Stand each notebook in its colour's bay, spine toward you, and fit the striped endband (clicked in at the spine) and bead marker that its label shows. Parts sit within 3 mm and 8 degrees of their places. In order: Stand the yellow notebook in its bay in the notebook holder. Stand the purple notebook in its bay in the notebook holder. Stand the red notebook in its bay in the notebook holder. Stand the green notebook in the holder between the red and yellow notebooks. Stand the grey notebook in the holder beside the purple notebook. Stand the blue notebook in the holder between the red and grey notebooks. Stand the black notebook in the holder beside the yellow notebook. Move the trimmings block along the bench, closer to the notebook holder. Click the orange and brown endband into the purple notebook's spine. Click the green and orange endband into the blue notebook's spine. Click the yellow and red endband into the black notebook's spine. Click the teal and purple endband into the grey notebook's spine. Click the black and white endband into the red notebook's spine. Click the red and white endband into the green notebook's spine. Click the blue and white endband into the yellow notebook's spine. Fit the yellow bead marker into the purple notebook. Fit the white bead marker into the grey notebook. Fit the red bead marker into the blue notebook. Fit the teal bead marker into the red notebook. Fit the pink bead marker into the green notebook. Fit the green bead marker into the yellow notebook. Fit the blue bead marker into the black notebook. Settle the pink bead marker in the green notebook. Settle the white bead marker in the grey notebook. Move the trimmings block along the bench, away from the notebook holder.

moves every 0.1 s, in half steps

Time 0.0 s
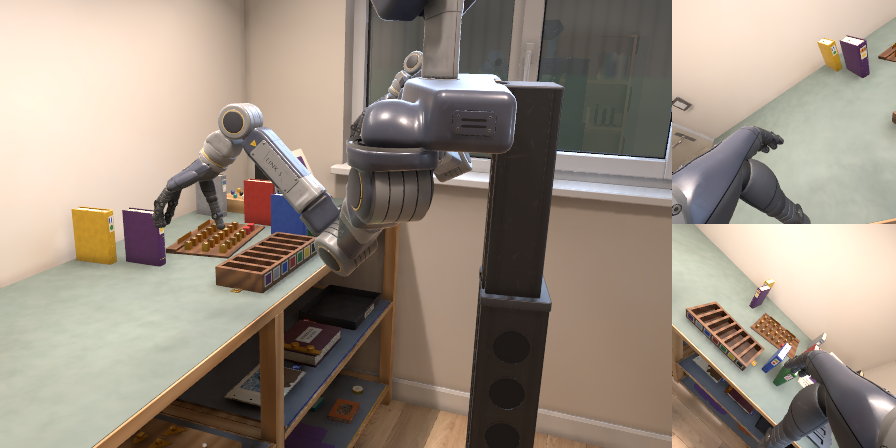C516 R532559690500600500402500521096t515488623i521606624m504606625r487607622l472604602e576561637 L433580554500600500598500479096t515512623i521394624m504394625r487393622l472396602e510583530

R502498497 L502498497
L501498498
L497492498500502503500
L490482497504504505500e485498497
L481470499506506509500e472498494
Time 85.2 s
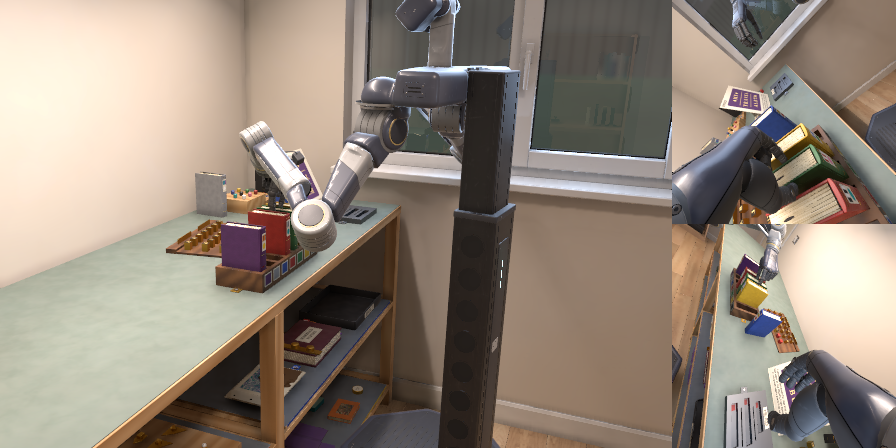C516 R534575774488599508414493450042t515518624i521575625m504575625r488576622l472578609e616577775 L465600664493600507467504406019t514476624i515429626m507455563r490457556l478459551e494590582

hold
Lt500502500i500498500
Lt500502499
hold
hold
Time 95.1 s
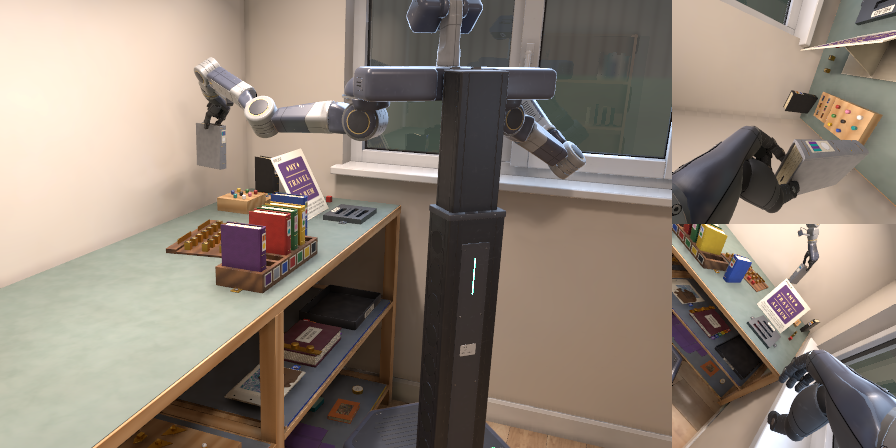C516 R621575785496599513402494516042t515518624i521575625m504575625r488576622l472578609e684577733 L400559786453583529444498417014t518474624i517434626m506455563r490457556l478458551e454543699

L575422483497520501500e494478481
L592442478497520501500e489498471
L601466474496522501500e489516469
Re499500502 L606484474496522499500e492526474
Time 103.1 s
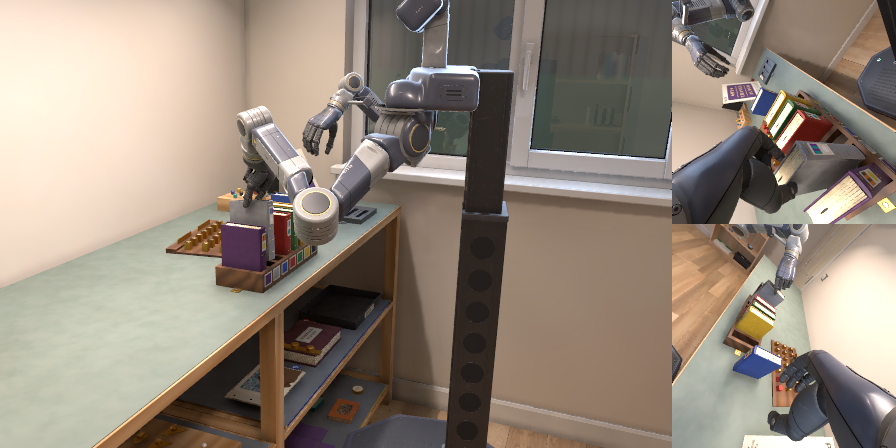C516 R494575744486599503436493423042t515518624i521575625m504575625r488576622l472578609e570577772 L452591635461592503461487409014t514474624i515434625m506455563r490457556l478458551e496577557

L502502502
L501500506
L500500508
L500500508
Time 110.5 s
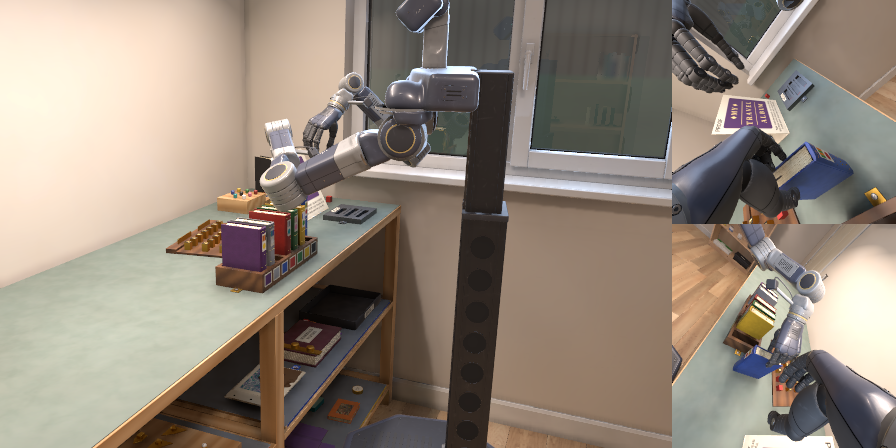C516 R494575744486599503436493423042t515518624i521575625m504575625r488576622l472578609e570577773 L470605713484598507464501407026t515482624i515424626m506457574r490459566l478461560e475574613

Lt500489500i500514499
hold
Lt500490500i500510500
Lt501496499i501506499r500500499
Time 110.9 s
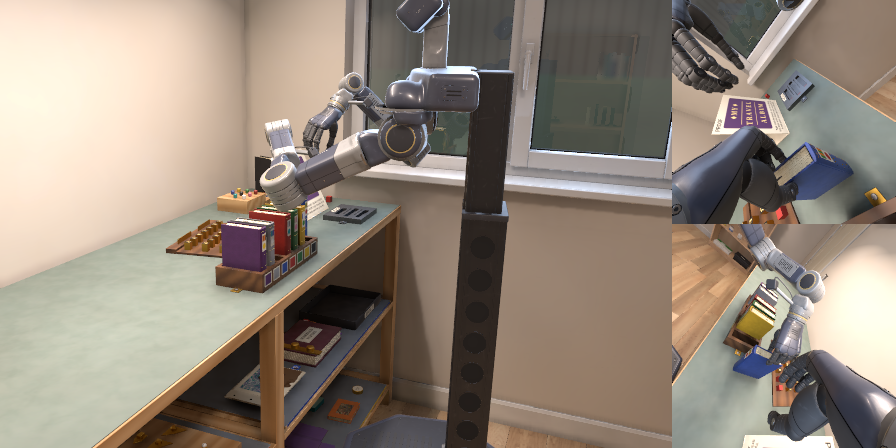C516 R494575744486599503436493423042t515518624i521575625m504575625r488576622l472578609e570577773 L470604713484598507464501407016t515475625i514432626m506457574r490459566l478461560e475575612

Lt502484495i503518494m500500497r500500497l501499498
Lt503473490i505529488
Lt503469488i505530487m500500497r500500497l501499497
Lt504466488i506531487m500500497r500500497l501500497
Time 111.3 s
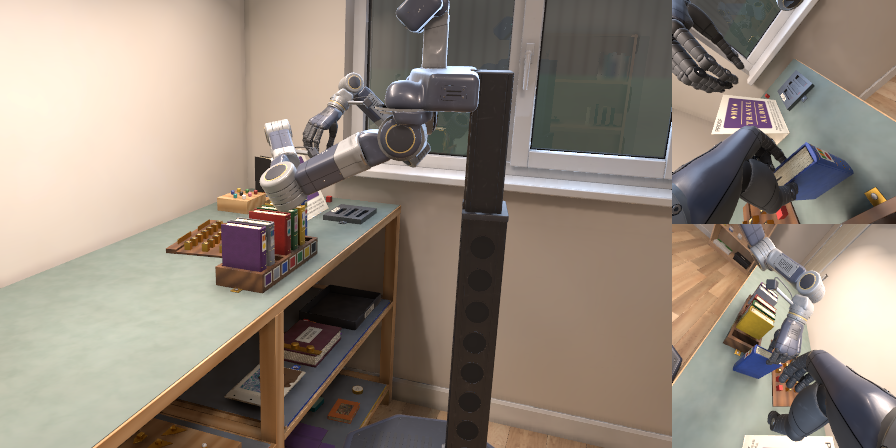C516 R494575744486599503436493423042t515518624i521575625m504575625r488576622l472578609e570577773 L470605713484598507464501407014t515475624i517434625m506457571r490459563l479460557e475575612

Lt503467488m500500497
L503498497m500500497r500500497l500500498
Lm500500497r500500497l500500498
hold
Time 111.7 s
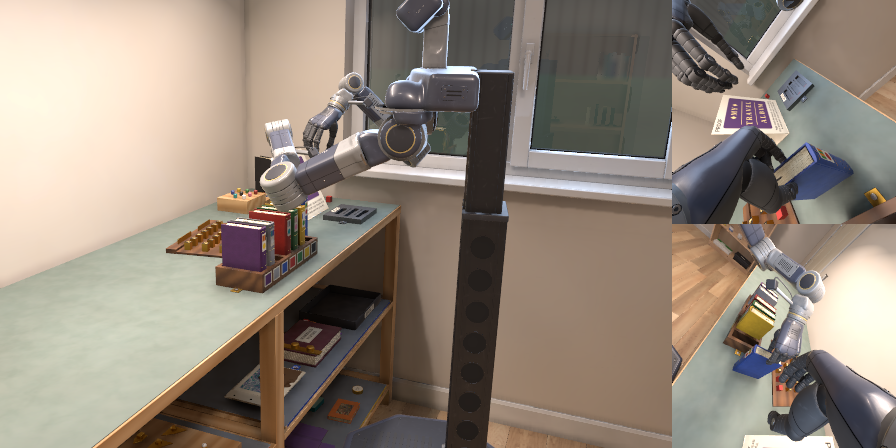C516 R494575744486599503436493423042t515518624i521575625m504575625r488576622l472578609e570577773 L470605713484598507464501407014t515475624i515434625m506456567r490460559l479460554e475575613

Lm500500497r500499497l500499498
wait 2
L500496498m500499498r500499498l500499498
hold
L502496498500500500500
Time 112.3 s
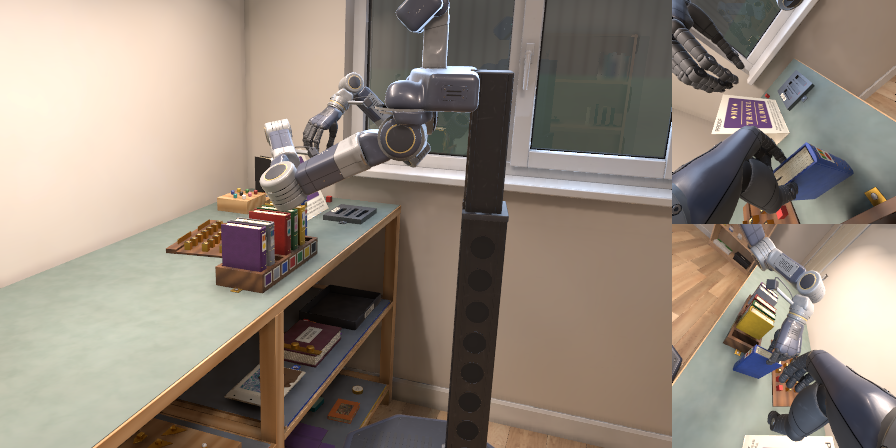C516 R494575744486599503436493423042t515518624i521575625m504575625r488576622l472578609e570577773 L470605713484598507464500407015t515475624i515434625m507456563r490458556l478459551e475574613

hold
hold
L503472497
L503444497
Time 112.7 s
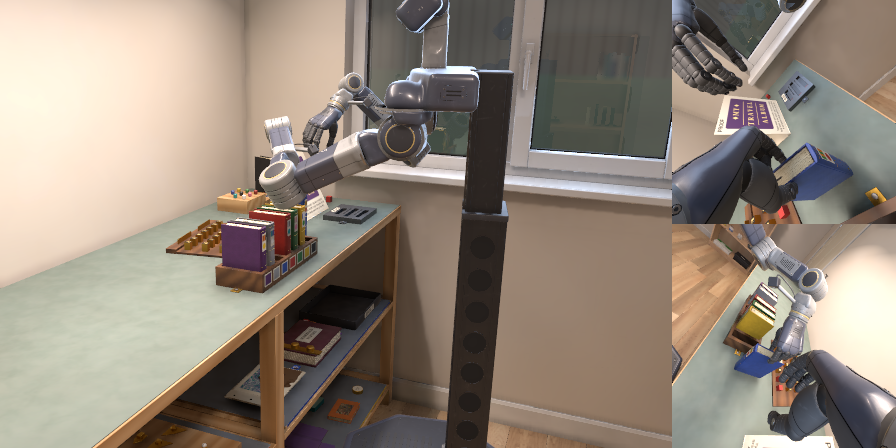C516 R494575744486599503436493423042t515518624i521575625m504575625r488576622l472578609e570577773 L470601713484598507465500406015t515475624i515434625m507456563r490458556l478459551e475574613

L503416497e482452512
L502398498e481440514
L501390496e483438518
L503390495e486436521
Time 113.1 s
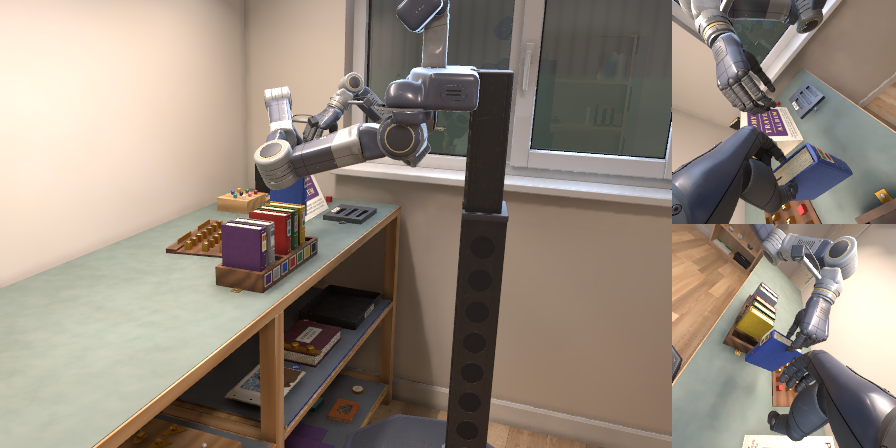C516 R494575744486599503436493423042t515518624i521575625m504575625r488576622l472578609e570577772 L470579713484598507464501407015t515475624i515435625m507456563r490458556l478459551e471562616

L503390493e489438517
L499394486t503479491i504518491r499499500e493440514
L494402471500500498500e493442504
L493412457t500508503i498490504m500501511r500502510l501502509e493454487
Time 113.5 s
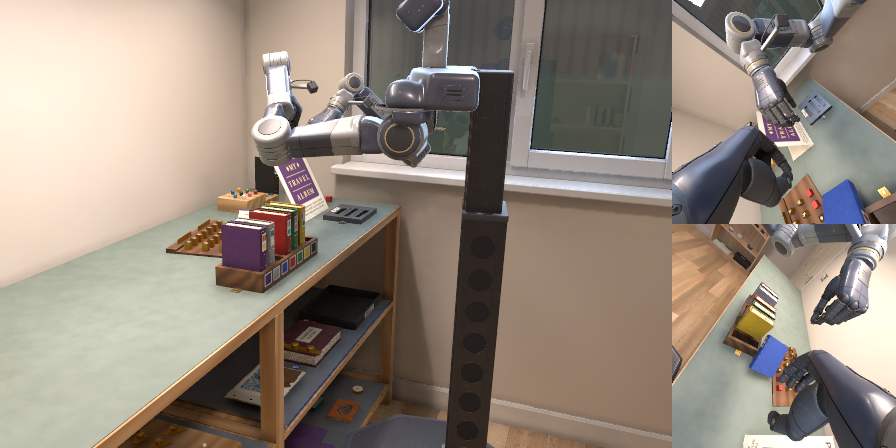C516 R494575744486599503436493423042t515518624i521575625m504575625r488576622l472578609e570577772 L469557709485599507464501407000t515459621i517450621m507456563r490458556l478459551e469549618

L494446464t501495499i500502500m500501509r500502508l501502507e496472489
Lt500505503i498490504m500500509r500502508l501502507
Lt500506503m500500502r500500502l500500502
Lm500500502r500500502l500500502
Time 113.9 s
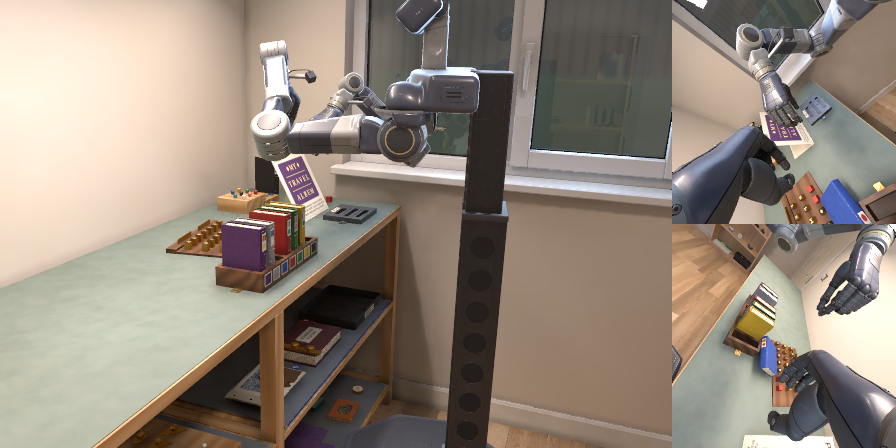C516 R494575744486599503436493423042t515518624i521575625m504575625r488576622l472578609e570578773 L469552706485599507464501407001t515465624i516441625m507457573r490460565l479461559e468545616

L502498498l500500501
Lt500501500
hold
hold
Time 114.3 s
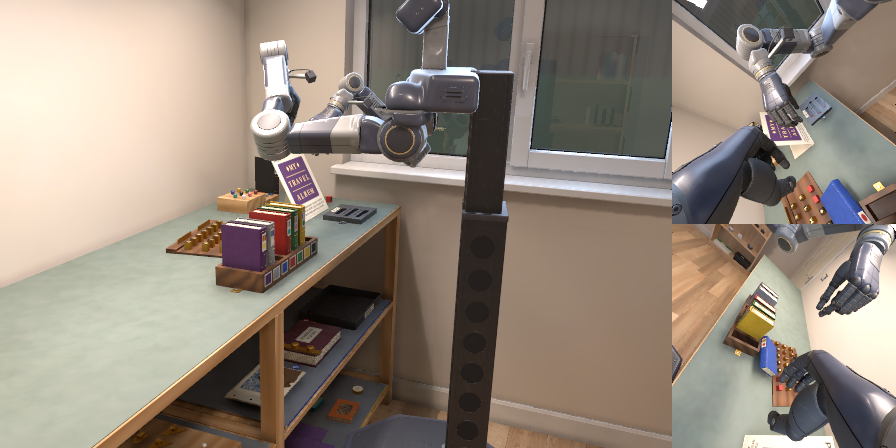C516 R494575744486599503436493423042t515518624i521575625m504575625r488576622l472578609e570578773 L468552706485599507464501407003t515467624i516440625m507457574r490460566l479461560e468545616

hold
L496512493500492498500t500505500i500495500
L489526486499484494500t500509500i500491500
L482538481498476492500
L479546478498470490500
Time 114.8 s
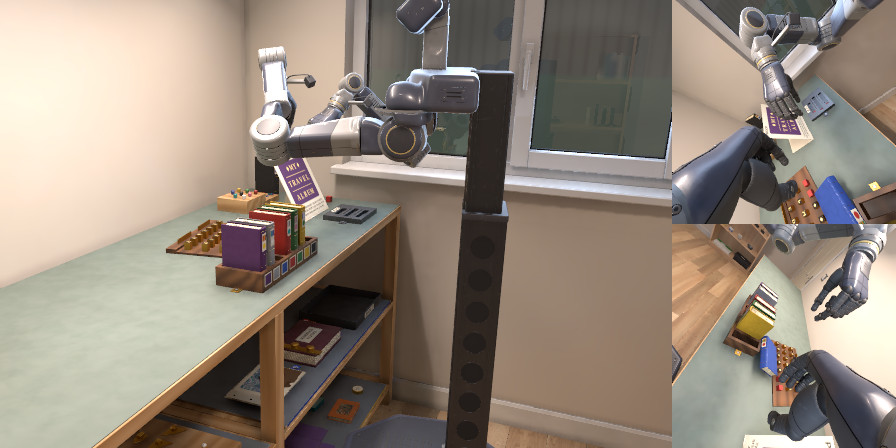C516 R494575744486599503436493423042t515518624i521575625m504575625r488576622l472578609e570578773 L466558704488599504475501403014t515474624i516433625m507457574r490460566l479461560e468549613

L477550476498468488500i499498500
L477550476496468489500
L477548478496466489500
L479548478498466488500e502522473
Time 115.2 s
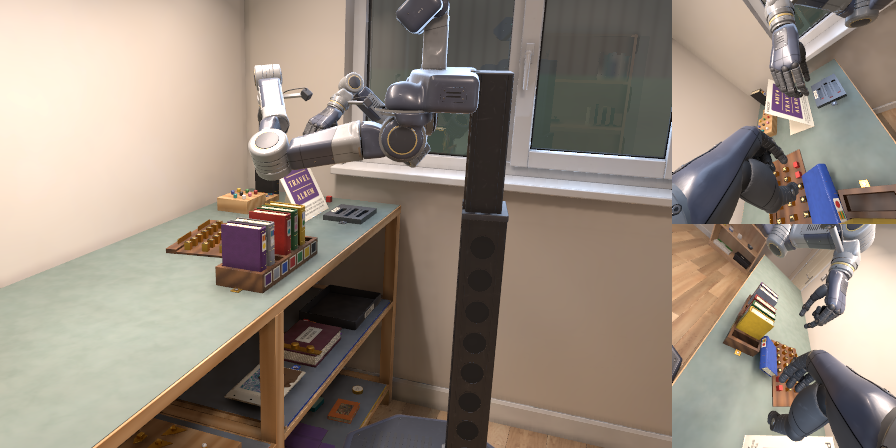C516 R494575744486599503436493423042t515518624i521575625m504575625r488576622l472578609e570578773 L461569699496600499500499400017t515475624i515431625m507457574r490460566l479461560e468556607

L479548476498466488500
L477546476496468489500
L477546478496468489500
L477546478496466489500
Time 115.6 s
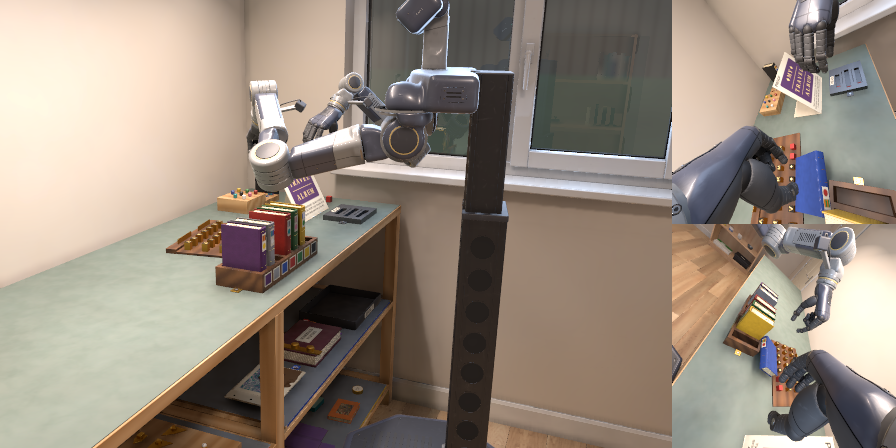C516 R494575744486599503436493423042t515518624i521575625m504575625r488576622l472578609e570578773 L456580694506600496525495403017t515475624i515431625m507457574r490460566l479461560e469561602

L479546478498466490500
L479546476498466490500
L479546476496468489500e507518484
L477546476496468489500e507518486
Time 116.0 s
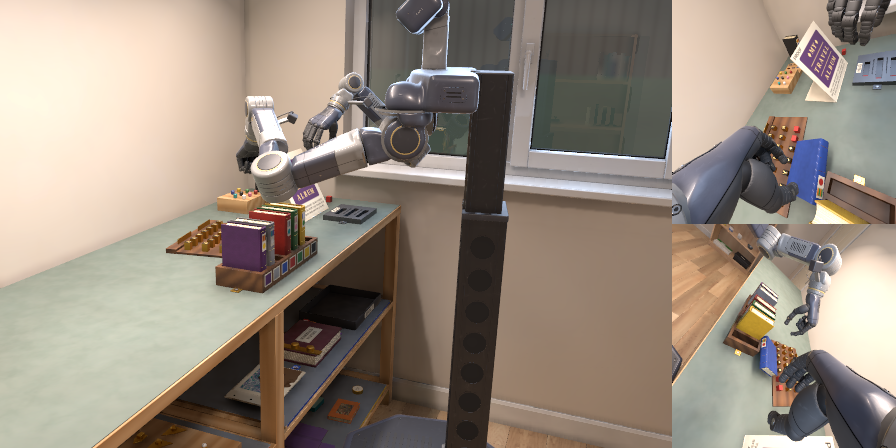C516 R494575744486599503436493423042t515518624i521575625m504575625r488576622l472578609e570578773 L451590690515599497548489413017t515475624i515431625m507457574r490460566l479461560e471566598

L477548478498466488500e508520488
L477548478498466488500
L477550476496468491500
L476548474496468491500
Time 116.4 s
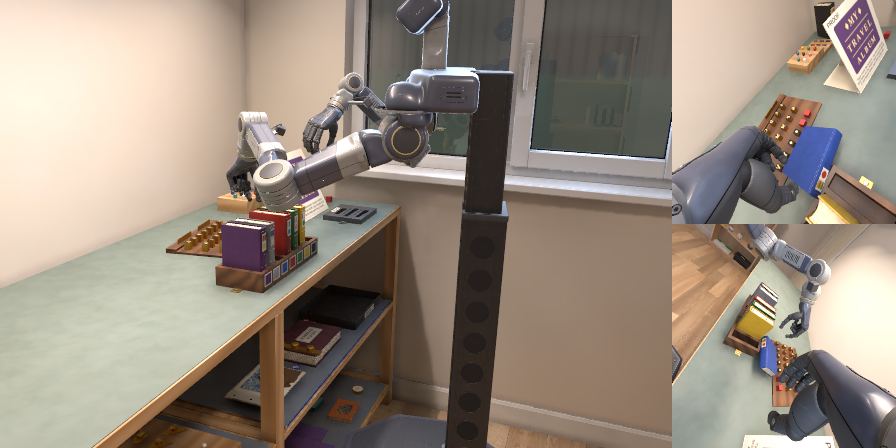C516 R494575744486599503436493423042t515518624i521575625m504575625r488576622l472578609e570578773 L446601685525597499567482428017t515475624i515431625m507457574r490460566l479461560e473571595

L476550474496466489500
L476552474498466488500
L477552476498468490500
L479550478496470491500e507512496
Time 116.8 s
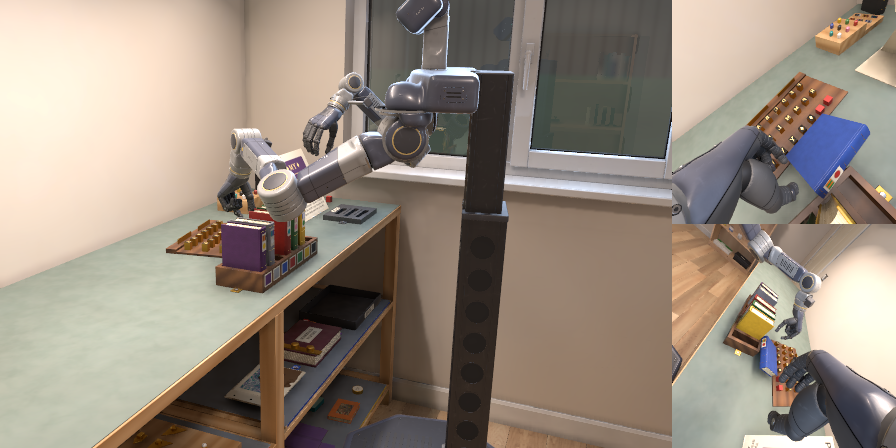C516 R494575744486599503436493423042t515518624i521575625m504575625r488576622l472578609e570578773 L441612681533594504581474447017t515475624i515431625m507457574r490460566l479461560e476576594

L488546484496478493500
L496542493499486494500
L502524498500492498500
L502506498
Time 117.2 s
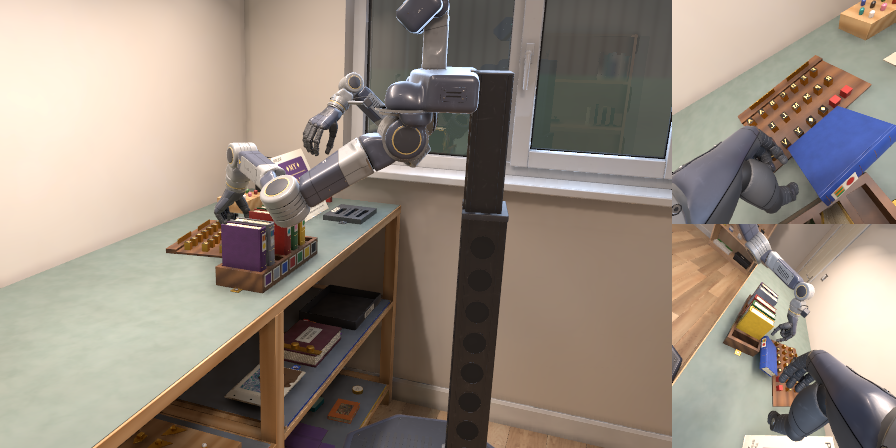C516 R494575744486599503436493423042t515518624i521575625m504575625r488576622l472578609e570578773 L439621679536593507586469459017t515475624i515431625m507457574r490460566l479461560e477579594

hold
hold
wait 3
L502516500
L502536500
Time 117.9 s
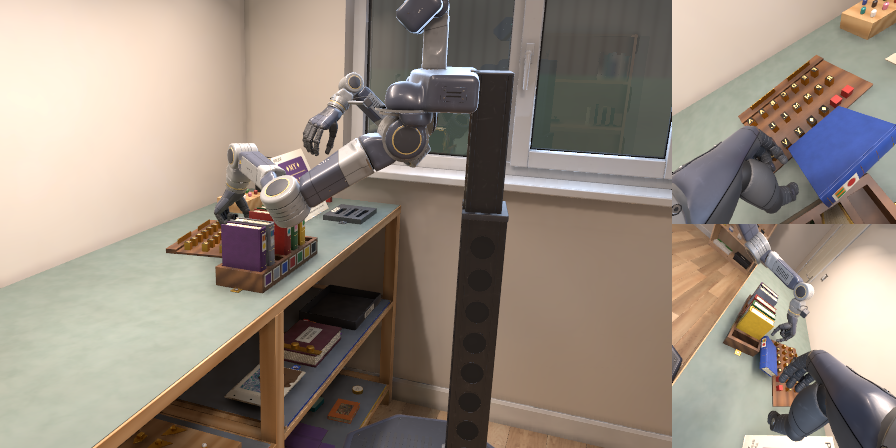C516 R494575744486599503436493423042t515518624i521575625m504575625r488576622l472578609e570578773 L439622679536593507586470459017t515475624i515431625m507457574r490460566l479461560e478579594

L502544498
L502542498
L506530507
L510516516
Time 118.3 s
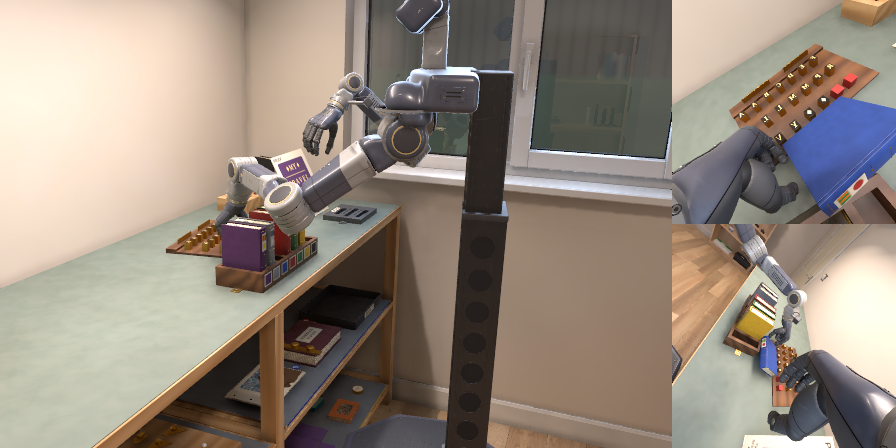C516 R494575744486599503436493423042t515518624i521575625m504575625r488576622l472578609e570578773 L439631680536593507586470458017t515475624i515431625m507457574r490460566l479461560e480583595

L508504521
L511498524e492492518
L512498526
L510498527i501500500
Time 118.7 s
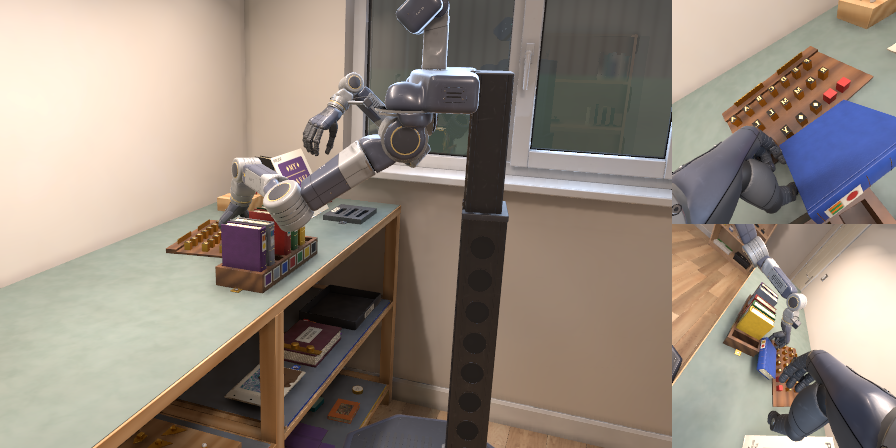C516 R494575744486599503436493423042t515518624i521575625m504575625r488576622l472578609e570578773 L441632685536593507586470459017t515475624i514431625m507457574r490460566l479461560e479582599

L512498526i501500500
L512498526
L512498526
L512500526
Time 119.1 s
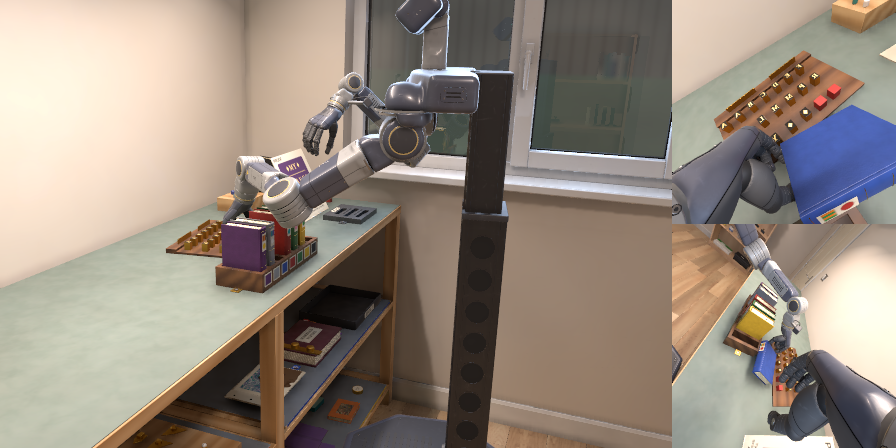C516 R494575744486599503436493423042t515518624i521575625m504575625r488576622l472578609e570578773 L443632691536593507586470459017t514475624i515430625m507457574r490460566l479461560e478582603

L511500524
L511498524
L509498523
L511500524t502501500i500501500
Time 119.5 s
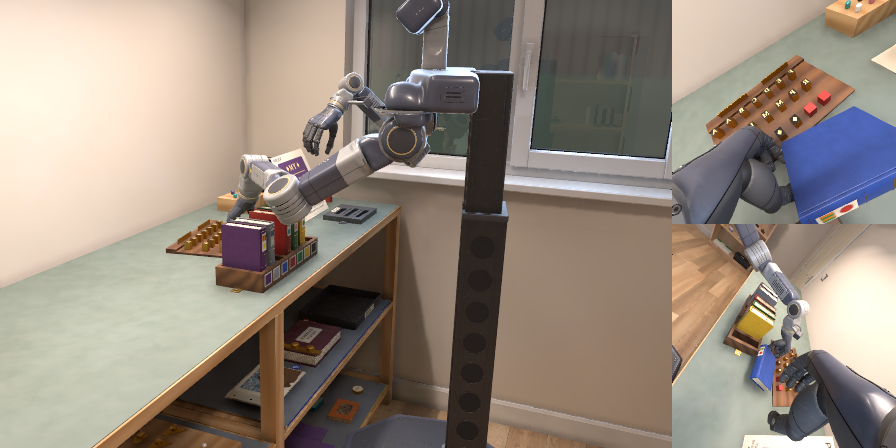C516 R494575744486599503436493423042t515518624i521575625m504575625r488576622l472578609e570578773 L444632696536593507586470459017t514475624i515430625m507457574r490460566l479461560e478581608

L511500524
L511500522
L511500522t503501501e496490521
L511500522
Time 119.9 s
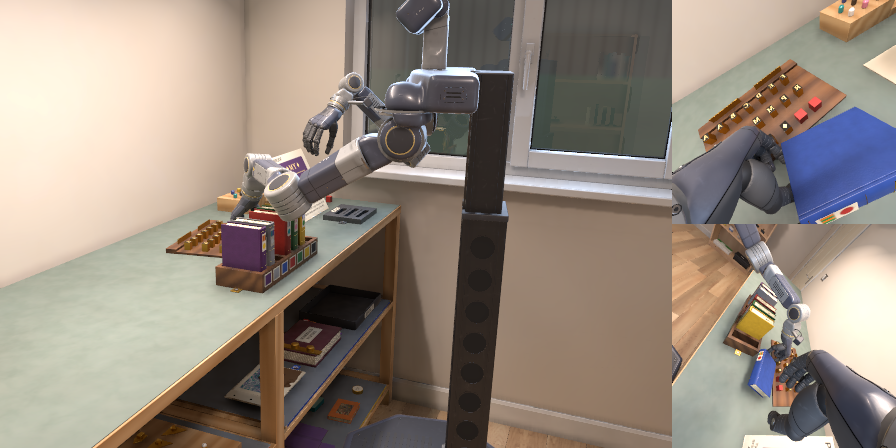C516 R494575744486599503436493423042t515518624i521575625m504575625r488576622l472578609e570578773 L446632702536593507586470459017t514476624i515431625m507457574r490460566l479461560e478580613

L511500522
L510498520
L506498511t502500500
Lt501499500
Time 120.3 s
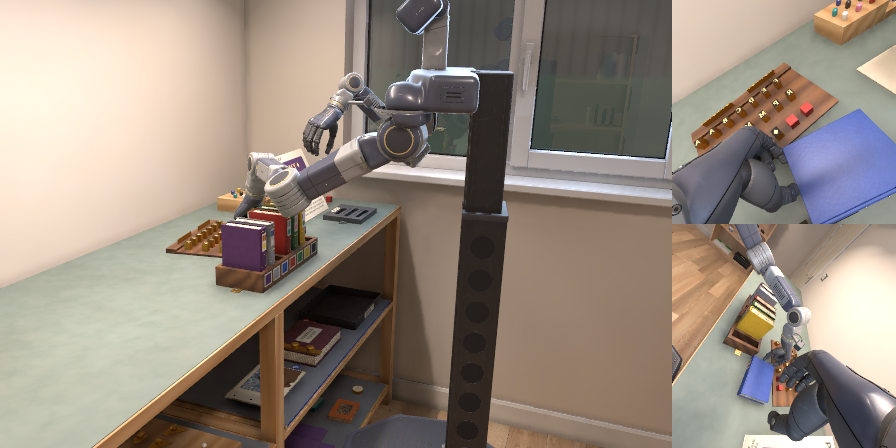C516 R494575744486599503436493423042t515518624i521575625m504575625r488576622l472578609e570578773 L448632706536593506586470459018t515477625i515431625m507457574r490460566l479461560e478579616

hold
Lt501499499
hold
Lt499500500
Lt499500500
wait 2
Rt500498500i500503500m500501500
Rt500486501i500517499m500510500r500504500l500501500
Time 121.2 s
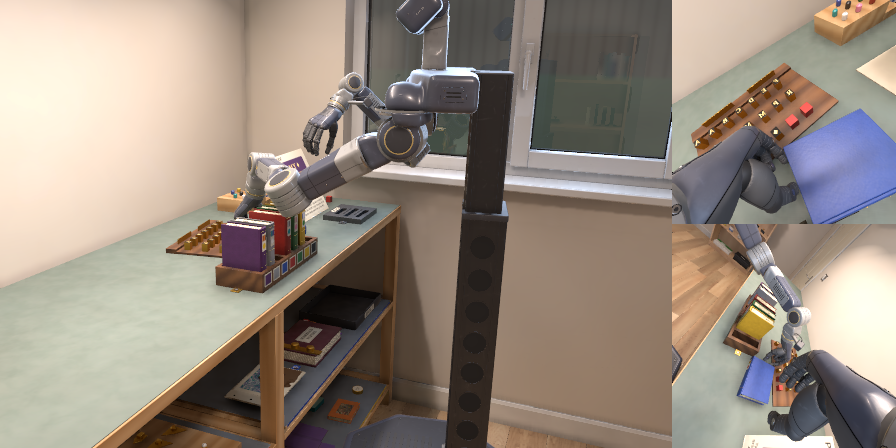C516 R494575744486599503436493423042t515518624i521576625m504575625r488576622l472578609e570578773 L448632706536593507586470459016t515476624i515431625m507457574r490460566l479461560e478579616

Rt500467497i500537493m500529497r500514500l499510498
Rt500454487i500546485m500540491r500535494l498527492
Rt500460483i500533486m500542485r500544487l496538482
Rt498476485i500518489m500526487r500535487l497535477
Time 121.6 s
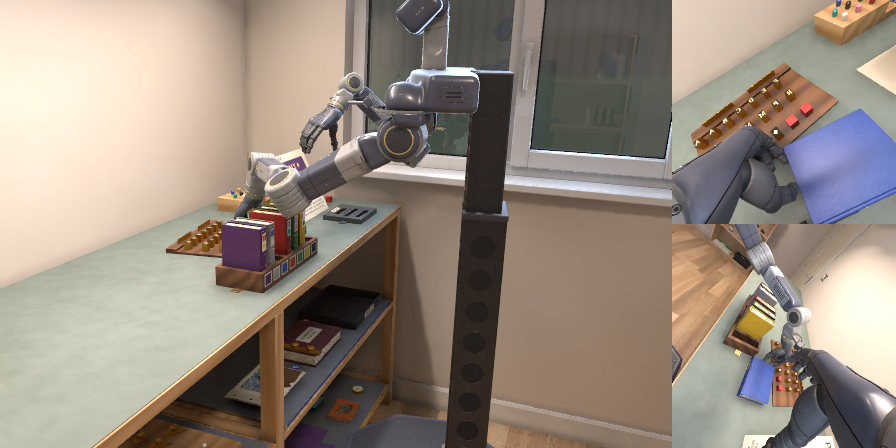C516 R494575744486599503436493423096t515474616i521621613m504615618r487608617l470604602e570578773 L448632706536593507586470459016t515476624i515431625m507457574r490460566l479461560e478579616

Rt500490491i500509494l499521482
Ri500505496m500506495r500510493l501509490
Rr500506495l501503496
R497504495500504500500t500507507i500494505m500497504r500496504l502495505 L499496494
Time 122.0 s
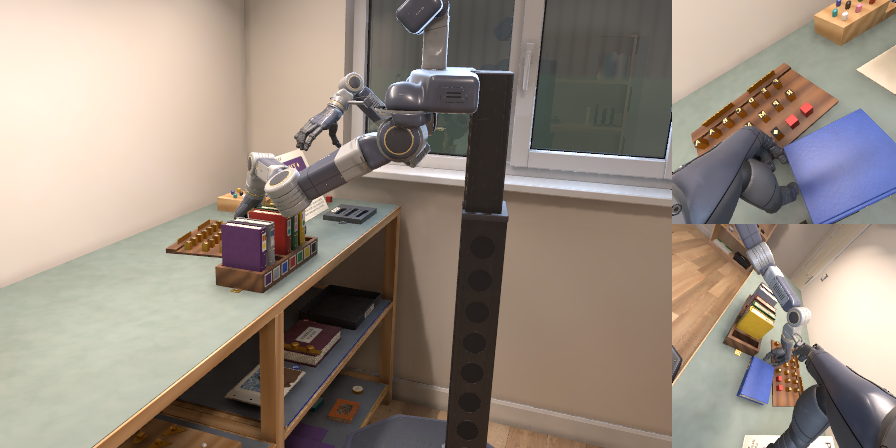C516 R494575744486599503436493423096t515464607i521629607m504629608r487629606l470624585e570578773 L448632706536593507586470459016t515476624i515431625m507457574r490460566l479461560e478579616

R489514488500512500500t500511509i500489509m500490509r500496504l502495506 L498490490
R482526481498522498500t500507505i500497502m500499501r500495504l501497503 L497476484t500506500i500494500
R475534477498530498500t500499499i500498502m500498502r500497502l500497503 L496462480
R470538474498532498500t500500499i500497502m500497502r500495504l500498502 L495448485500502500500
